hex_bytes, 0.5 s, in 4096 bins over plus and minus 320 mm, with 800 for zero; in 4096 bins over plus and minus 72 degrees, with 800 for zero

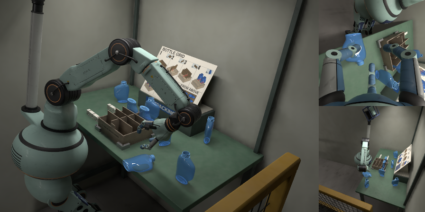R 7 657 1047, -61 71 36, 14 -35 92, 61, tips 0 -38 147, 33 19 147, -34 19 147. Base. Camera 805, 4 43 90, 99 -10 0

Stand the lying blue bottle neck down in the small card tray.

89E7958764E77BEAF891D800800800800800800800800800800800800
